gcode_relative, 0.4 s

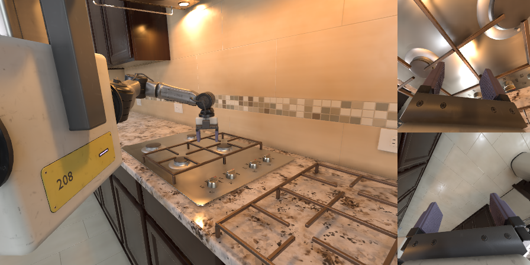R 322 -500 1179, 0 0 -100, 0 -100 0, 94. L 298 568 1013, 0 1 -100, 100 -8 0, 70. Base. Camera 324 -352 1289, -7 96 -26, 100 6 -6

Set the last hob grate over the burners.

T2 G91 G1 X52.5 Y-74.0 Z14.3
